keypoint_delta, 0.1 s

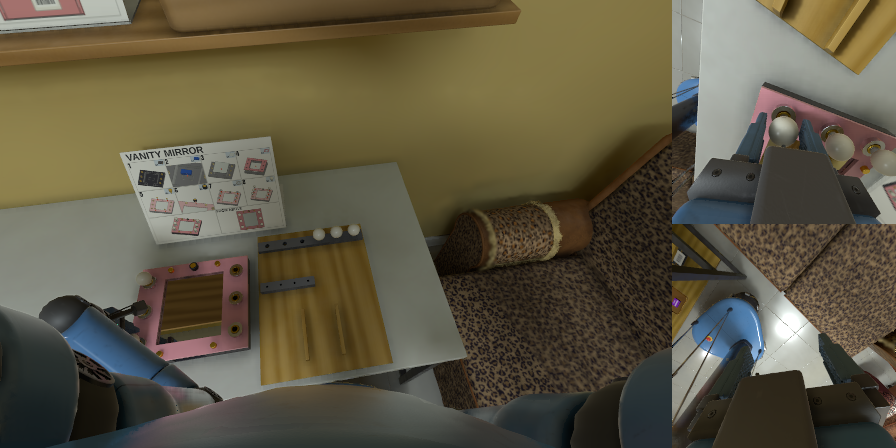R 511 767 -92, 0 100 0, 90 0 -44, 94. L -508 806 171, 0 100 0, -34 0 94, 48. Base. Camera 884, 0 84 54, 100 0 0

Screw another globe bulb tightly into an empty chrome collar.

R500500500 L500500500475500484525500516 B500500500
